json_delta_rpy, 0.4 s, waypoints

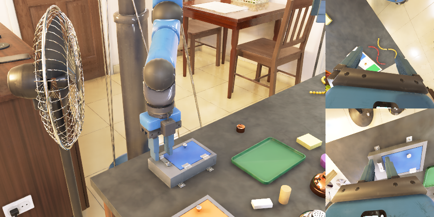R 138 -593 56, 1 0 -100, 71 70 1, 32. L 574 -36 301, 0 0 -100, 0 100 0, 94. Base. Camera 300 -1257 571, -20 85 -49, 98 22 -2

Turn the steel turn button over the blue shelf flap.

{"right": {"position": {"x": 0.8, "y": -0.2, "z": -3.5}, "rotation": {"roll": 0.0, "pitch": 0.5, "yaw": 0.0}}, "left": {"position": {"x": 0.0, "y": 0.7, "z": 0.2}}, "base": {"forward": 0.0, "left": 0.1, "turn_left": 0.0}}
